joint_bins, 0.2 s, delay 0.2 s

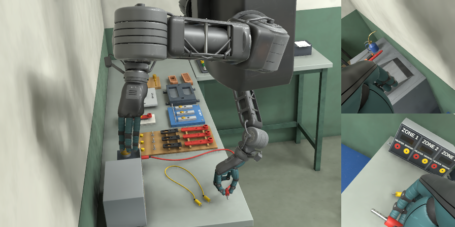R joints -39 35 -63 94 -73 -60 128, -7 -152 54, 3 10 -99, 97 -25 1, 9, tips 15 35 124, 23 59 125, 5 59 125, -10 36 64. L joints 110 25 -113 132 -93 98 -2, 352 102 481, 7 -13 -99, -31 -94 11, 96, tips 15 12 123, 21 -106 124, 4 -106 125, -13 -107 122. Torso joints 666. Base. Camera 464 1209 1050, -19 -89 -42, -97 24 -7

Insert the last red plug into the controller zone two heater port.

126 128 134 132 127 124 150 0 128 128 128 128 128 128 128 128 128 128 128 128 128 128 128 128 128 128 128 255 128 128 128 128 128 128 128 128 128 128 128 128 128 128 128 128
